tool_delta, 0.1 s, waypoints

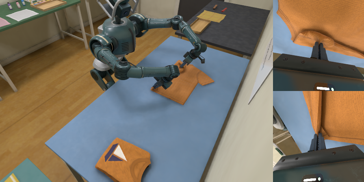R 127 812 869, -43 85 30, 69 53 -49, 3. L 345 793 1079, -37 89 26, -57 0 -82, 4. Base. Camera 1643, 0 70 71, 100 0 0

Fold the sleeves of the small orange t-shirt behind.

R500504501504500500497 L516500509500497500496 B500499500
